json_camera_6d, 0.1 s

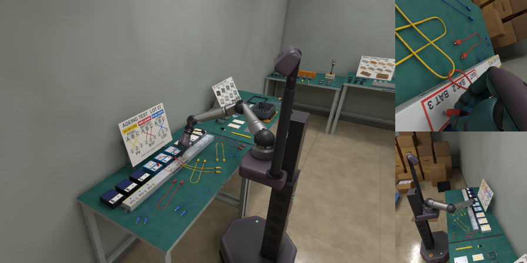R -107 149 1767, -38 83 41, -4 42 -90, 1, tips 14 34 125, 16 56 126, 6 44 64, -10 43 57, -22 42 52. Base. Camera 1040, 0 -88 -47
{"arm": {"position": [-0.107, 0.149, 1.767], "rotation": [0.924, 0.359, 0.128, -0.039, 0.425, -0.905], "gripper": 0.001, "thumb": [0.014, 0.034, 0.125], "index": [0.016, 0.056, 0.126], "middle": [0.006, 0.044, 0.064], "ring": [-0.010, 0.043, 0.057], "little": [-0.022, 0.042, 0.052]}, "base": [0.000, 0.000, 0.000]}

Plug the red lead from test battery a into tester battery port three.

{"arm": {"position": [-0.107, 0.150, 1.768], "rotation": [0.925, 0.359, 0.128, -0.040, 0.426, -0.904], "gripper": 0.000, "thumb": [0.017, 0.053, 0.118], "index": [0.020, 0.036, 0.118], "middle": [0.006, 0.045, 0.063], "ring": [-0.010, 0.043, 0.057], "little": [-0.022, 0.042, 0.051]}, "base": [0.000, 0.000, 0.000]}
